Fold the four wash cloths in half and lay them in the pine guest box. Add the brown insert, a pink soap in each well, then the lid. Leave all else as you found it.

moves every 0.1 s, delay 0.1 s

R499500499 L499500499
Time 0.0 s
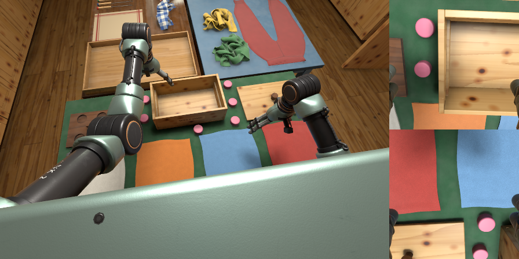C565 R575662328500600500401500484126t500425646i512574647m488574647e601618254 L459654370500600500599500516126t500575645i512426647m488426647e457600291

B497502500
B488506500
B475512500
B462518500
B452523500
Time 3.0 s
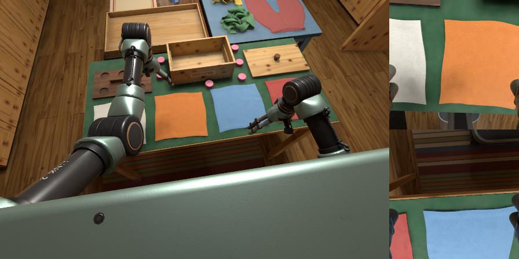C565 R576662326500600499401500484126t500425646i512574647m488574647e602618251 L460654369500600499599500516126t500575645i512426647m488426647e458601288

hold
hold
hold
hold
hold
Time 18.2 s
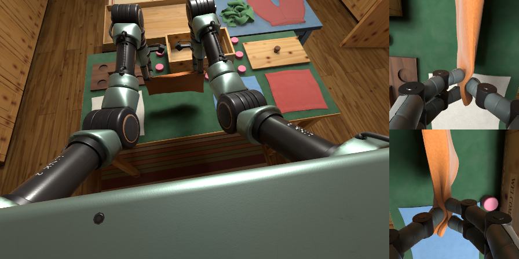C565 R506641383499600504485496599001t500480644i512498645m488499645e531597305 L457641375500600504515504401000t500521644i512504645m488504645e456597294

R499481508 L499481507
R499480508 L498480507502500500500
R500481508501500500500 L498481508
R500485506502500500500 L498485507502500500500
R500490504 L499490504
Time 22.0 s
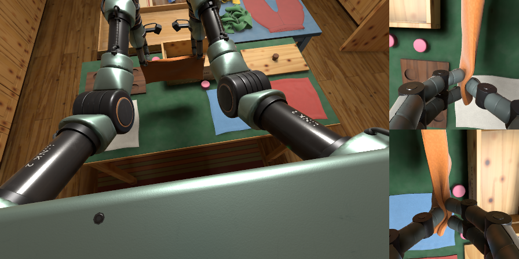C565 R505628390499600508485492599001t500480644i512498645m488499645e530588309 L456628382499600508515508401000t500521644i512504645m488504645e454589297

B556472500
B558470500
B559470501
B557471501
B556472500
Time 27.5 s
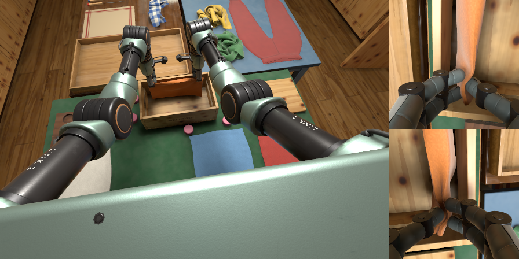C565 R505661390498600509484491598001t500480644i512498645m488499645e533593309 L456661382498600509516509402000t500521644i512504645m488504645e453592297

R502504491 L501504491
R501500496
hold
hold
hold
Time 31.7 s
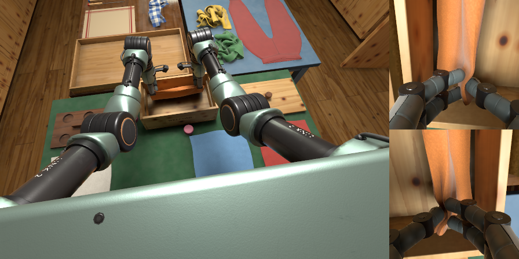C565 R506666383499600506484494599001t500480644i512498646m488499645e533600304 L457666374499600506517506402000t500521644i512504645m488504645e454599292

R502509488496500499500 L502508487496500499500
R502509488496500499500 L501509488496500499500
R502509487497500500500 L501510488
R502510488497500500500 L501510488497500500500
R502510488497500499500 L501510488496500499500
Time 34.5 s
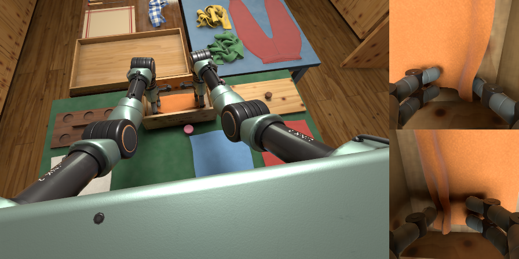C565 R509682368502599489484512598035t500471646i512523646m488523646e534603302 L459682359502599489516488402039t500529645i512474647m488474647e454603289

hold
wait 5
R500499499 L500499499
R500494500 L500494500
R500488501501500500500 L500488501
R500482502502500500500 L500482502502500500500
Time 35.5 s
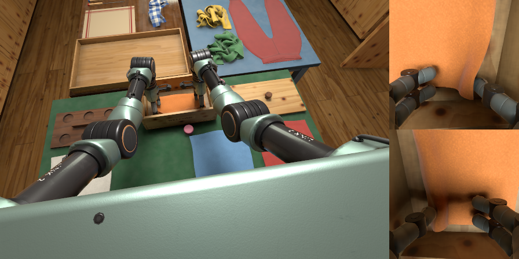C565 R508681368502599489484512598041t500470646i512528647m488529646e534603302 L459681359502599489516488402042t500530645i512472646m488471647e454603289

R500480502502500500500 L500480503
R500478503503500500500 L499478503503500501500
R500477504503500500500 L499477505504500501500
R499477505504500501500 L499478505504500501500
R499478506504500501500 L499478505503500501500
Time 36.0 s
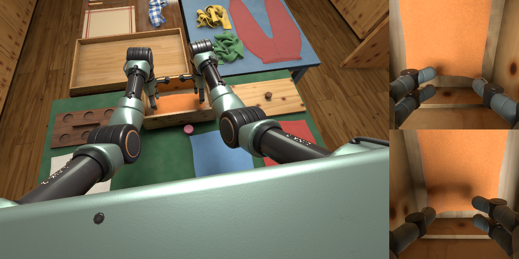C565 R508670370501600493484507598041t500470646i512528647m488529646e533605299 L459670362501600493516493402042t500530645i512472646m488471647e456605286

R499478506504500501500 L499480505503500501500
R499481506503500500500 L500489503
R499489503
hold
hold
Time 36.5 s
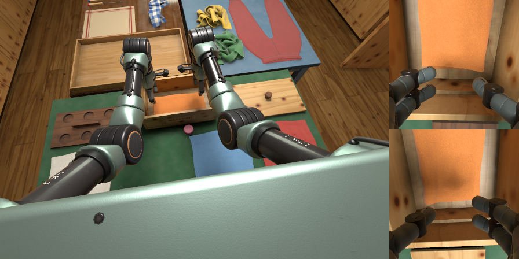C565 R507660374500600499484501599041t500470646i512528647m488529646e532605298 L458663364500600497517497401042t500530645i512472646m488471647e457605286

hold
R500496506 L499493507501500500500
R499491513501500500500 L498485515502501500500
R499487518 L497481521
R498489516501500501500 L497484518502501500500
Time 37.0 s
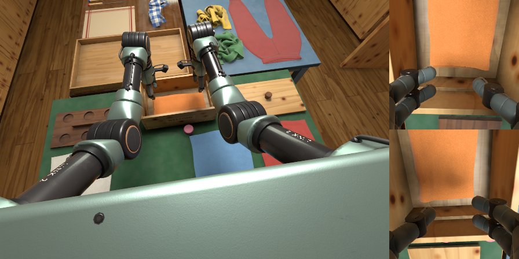C565 R507658377501600499484501599041t500470646i512528647m488529646e532603301 L458659369500600499516499401042t500530645i512472646m488471647e456603289

R499492510 L497489511
hold
R500499498
hold
hold
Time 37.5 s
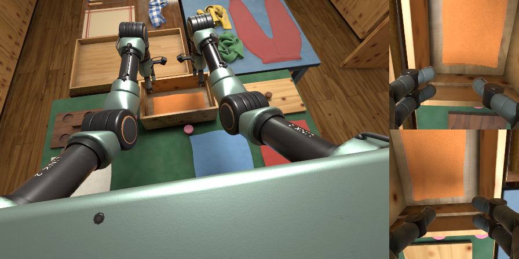C565 R507655381500600500484500599041t500470646i512528647m488529646e533599305 L457655373500600500515500401042t500530645i512472646m488471647e455598293

hold
L501501500
hold
hold
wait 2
B495497500
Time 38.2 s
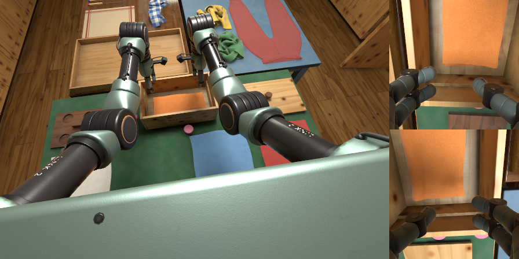C565 R507655381500600500484500599041t500470646i512528647m488529646e532599305 L457655373500600500515500401042t500530645i512472646m488471647e455598293

L500501499 B486493500
B475487500
B465481500
B456476500
B448472500
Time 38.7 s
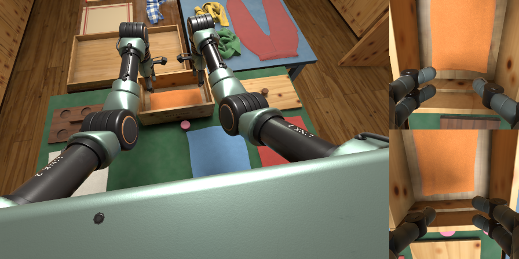C565 R507655380500600499484501599041t500470646i512528647m488529646e534599303 L458656372501600500515500401042t500530645i512472646m488471647e456598291

B444470499
B439468499
B439468500
B439468500
B441469500
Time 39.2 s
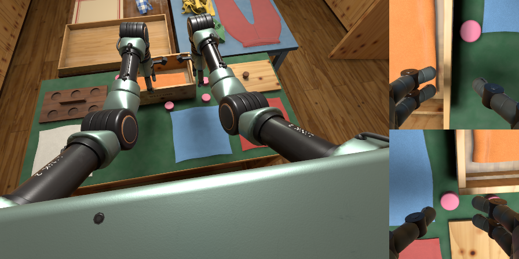C565 R507655380500600500484500599041t500470646i512528647m488529646e532599305 L457655373500600500515500401042t500530645i512472646m488471647e455598292

B443470499
B450473499
B458477500
B466481500
B475487500
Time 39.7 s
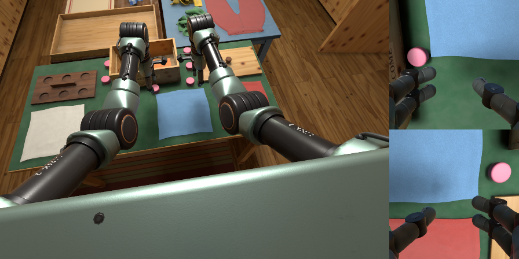C565 R506655381499600500484500599041t500470646i512528647m488529646e532598307 L457655374500600500515500401042t500530645i512472646m488471647e454598294

B486493500
hold
hold
hold
hold
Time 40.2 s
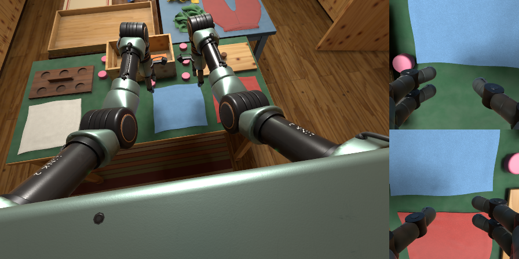C565 R506655381500600500484500599041t500470646i512528647m488529646e532598306 L457655374500600500515500401042t500530645i512472646m488471647e454597294

hold
hold
hold
hold
R500501500
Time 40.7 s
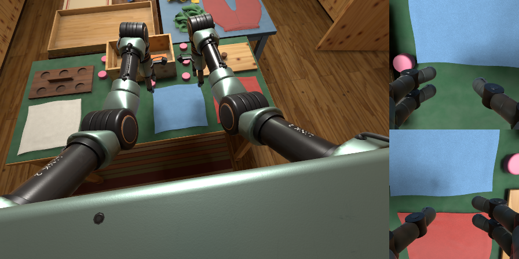C565 R507655381500600500484500599041t500470646i512528647m488529646e532599305 L457655373500600500515500401042t500530645i512472646m488471647e455598293

hold
hold
R500504497 L501504497
R500509495 L501509495
R501515494 L501515493
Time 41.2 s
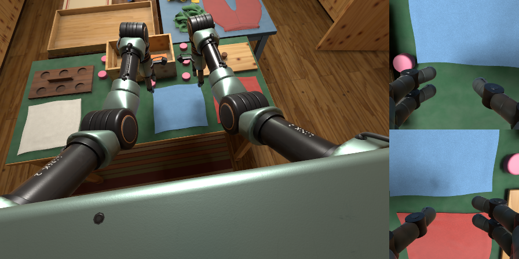C565 R507656381500600500484500599041t500470646i512528647m488529646e533599305 L457656373500600500515500401042t500530645i512472646m488471647e455598293

R501518494 L501518493
R502521493 L501520492
R501521493 L501520492
R502521493 L501521492500499500500
R501520494 L501520493
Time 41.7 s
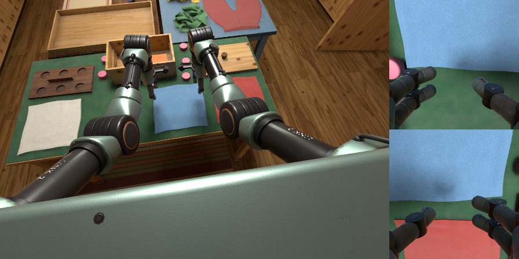C565 R507664378500600500484500599041t500470646i512528647m488529646e533602302 L458664370500600500515500401042t500530645i512472646m488471647e455601290

R501521493 L501521493
R501521493 L501521493
R501520493501500500500 L501520493
R501521492 L501520492
R501521492 L501521492501500500500
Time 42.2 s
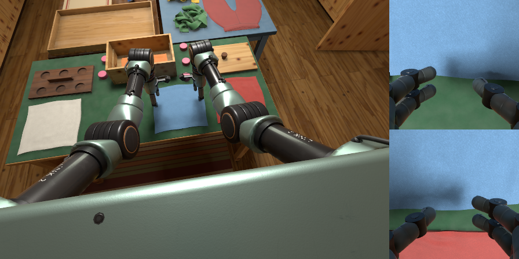C565 R508675375500600500484500599041t500470646i512528647m488529646e534604301 L458675367500600500516500401042t500530645i512472646m488471647e455603288

R501521493 L501521494
R501521496501500500500 L501521495
R501520498 L500519498
R501516499 L500517499
R500512498 L500513499501500500500
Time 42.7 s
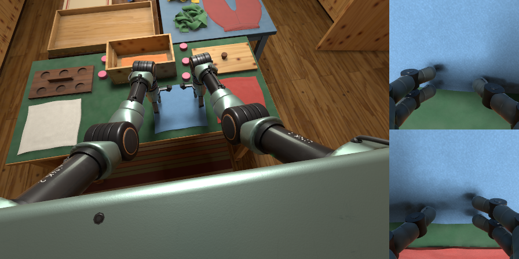C565 R508686373500600501484499599041t500470646i512528647m488529646e535604301 L458685365500600501516500401042t500530645i512472646m488471647e454604288

R500506499 L500506499
hold
L500502498t500499500
hold
Rt500505500i500496500m500497501 Lt500497500i500503500m500503500
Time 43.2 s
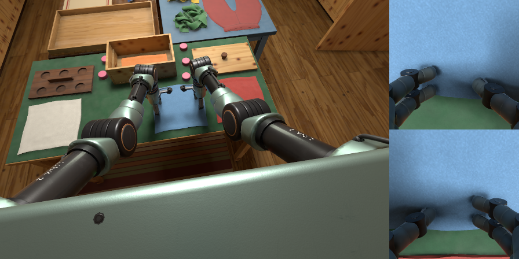C565 R508689373500600501484499599041t500470646i512528647m488529646e535602303 L458689365500600501516501401041t500530645i512472646m488472646e453602290

Rt500506500i500495500m500496501 Lt500496500i500504500m500504500
Rt500506500i500494500m500495500 Li500505500m500504500
Rt500506500i500494500m500494500 Lt500496500i500505500m500504500
R500502498t500507500i500494500m500494500 Lt500496500i500505500m500504500
Rt500507500i500494500m500494500 Lt500496500i500505500m500505500
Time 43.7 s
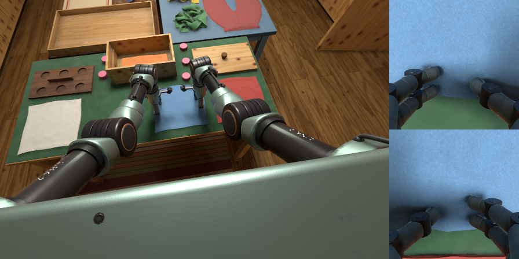C565 R508689373500600501484499599030t500476646i512523647m488524647e535602303 L458688365500600502516502401034t500526645i512476647m488475646e453602290

Rt500507499i500494499m500494499 Lt500496500i500505500
Rt500507499i500494499m500493499 Lt500496500i500505500m500505500
Rt500507499i500494499 Lt500495500i500505500m500505500
Rt500506500i500495500m500495500 Lt500495500i500506500m500505500
Rt500505500i500495500m500495500 Lt500495500i500506500m500505500
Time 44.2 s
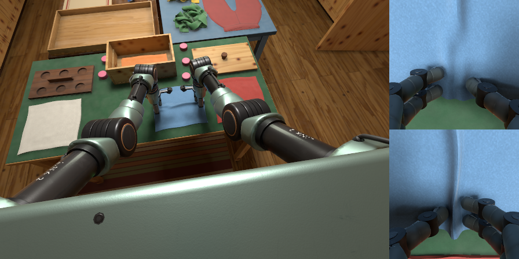C565 R508689373500600501484499599013t500485646i512515646m488516646e535603303 L458688365500600502516502401024t500522645i512481647m488480647e453602290

Rt500506500i500495500m500495500 Lt500495500i500506500m500505500
Rt500506500i500495500m500495500 Lt500495500i500506500m500505500
Rt500506499i500495500m500495500 Lt500495500i500507499m500505500
Rt500503499i500494500m500494500 Lt500494500i500507499m500506500
Rt500502499i500493499m500494499 Lt500494500i500507499m500506500
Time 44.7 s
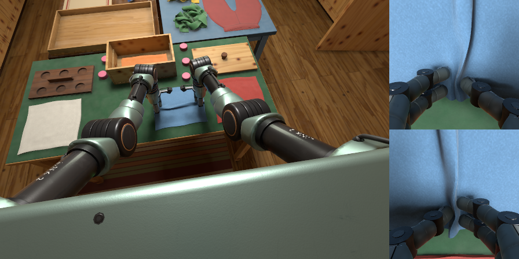C565 R508688373500600501484499599004t500490647i512511647m488512647e535603303 L458688365500600502516502401012t500515646i512488647m488486647e453602290

Ri500493499m500493499 Lt500494500i500506500m500506500
Rt500502499i500492499m500493499 Lt500494500i500506500m500506500
Ri500497499m500493499 Lt500498499i500507499m500506499
Rt500506498i500495498m500495498 Li500503499m500507499
Rt500515493i500488494m500489494 Lm500507499
Rt500523488i500482491m500483491 Lm500507499
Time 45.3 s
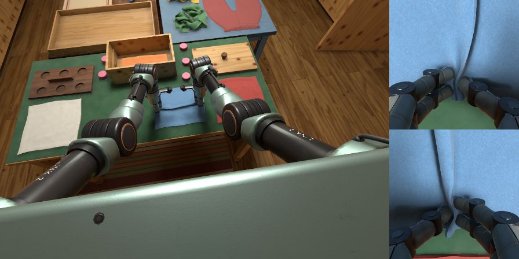C565 R508688373500600501484499599001t500489647i512507648m488508647e535602303 L458688365500600502516502401004t500514647i512493648m488493648e453602290

Rt500526486i500480490m500481490 Lt500493498i500505498m500505498
Lt500485493i500512495m500510494
Rt500524487 Lt500477489i500518492m500516491
Lt500475487i500519491m500518491
Lt500476487
hold
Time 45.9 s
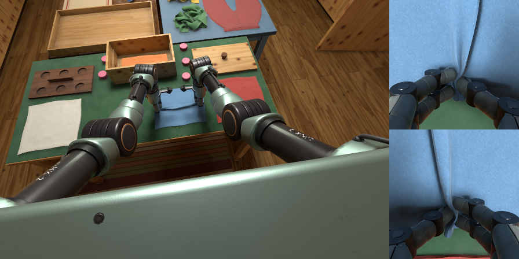C565 R508688373500600501484499599000t500491646i512506647m488507647e535603303 L458688365500600502516502401000t500511646i512495647m488495647e453602290

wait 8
R500501499 L500502498
L500501498
R500500499
hold
hold
hold
hold
hold
hold
hold
R501497499 L499497498
R501493499 L499493498
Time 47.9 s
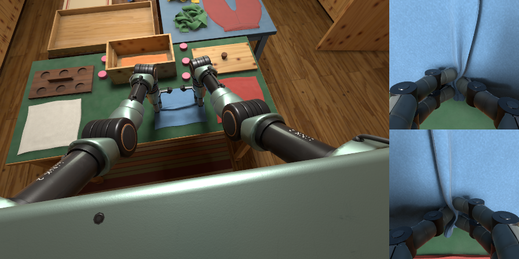C565 R508688373500600501484499599000t500491646i512506647m488507647e535603302 L459688365500600501516501401000t500511646i512495647m488495647e453602289

R501488499 L499488499
R500484500 L500484500
R500483500 L500483500
R501483501 L499483501
R501487501 L499487500
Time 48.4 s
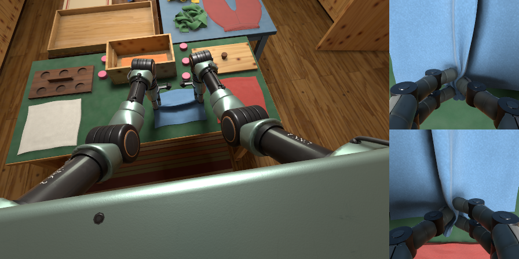C565 R508681373500600501484499599000t500491646i512506647m488506647e534605300 L458681365500600501516501401000t500511646i512496647m488495647e455605287

R501491500 L500491500
L500495499
hold
hold
R500500499
R500499499
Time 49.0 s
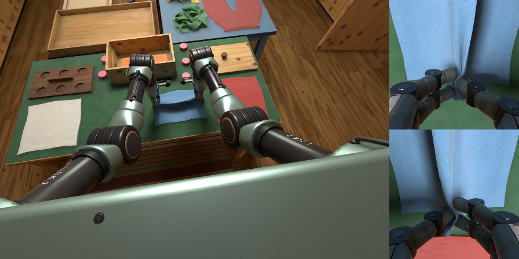C565 R508678374500600501484499599000t500491646i512506647m488506647e534606299 L458678365500600501516501401000t500511646i512496647m488495647e455606286

R501494500 L499495500
R501489501 L500489501
R501482502 L500481503
R501478503 L500477504
R500475504 L500475504499500500500
